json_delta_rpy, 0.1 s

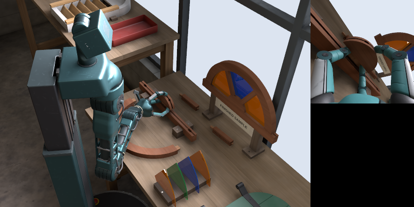R 333 325 99, 89 45 -10, 44 -75 49, 63, tips 0 -39 152, 37 21 152, -34 19 152. Base. Camera 165 -1033 1329, 7 74 -67, 100 -10 -1

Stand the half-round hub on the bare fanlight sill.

{"arm": {"position": {"x": 0.0, "y": 0.2, "z": -1.8}, "grip": 0.33, "thumb": {"thumb_x": 0.0, "thumb_y": -2.2, "thumb_z": 0.3}, "index": {"index_x": 1.0, "index_y": 0.0, "index_z": 0.0}, "middle": {"middle_x": -1.1, "middle_y": 0.0, "middle_z": 0.1}}}
